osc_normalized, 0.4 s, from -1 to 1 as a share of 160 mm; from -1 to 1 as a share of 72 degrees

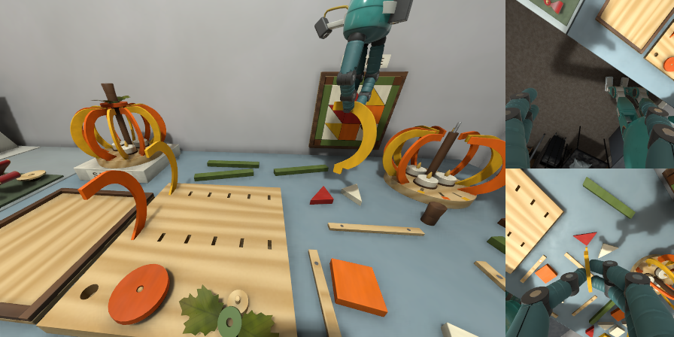R 402 -330 196, -4 -4 -100, 31 -95 3, 0, tips 0 -10 145, 12 6 146, -12 7 146. L 299 371 316, 0 0 -100, 0 -100 0, 126, tips 0 75 145, 12 -74 147, -12 -74 147. Base. Head -25 29. Camera 190 -39 236, 79 -37 -48, -43 -90 0

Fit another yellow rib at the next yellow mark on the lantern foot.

[-0.195, -0.461, 0.008, -0.006, -0.001, -0.461, 1.00, 0.000, 0.000, 0.000, 0.000, 0.000, 0.000, 0.000, 0.000, 0.000, 0.000, 0.000, 0.000, 0.000, 0.000, 0.000, -1.00, 0.000, 0.000, 0.000, 0.000, 0.000, 0.000, 0.000, 0.000, 0.000, 0.000, 0.000, 0.000, 0.000, 0.000]
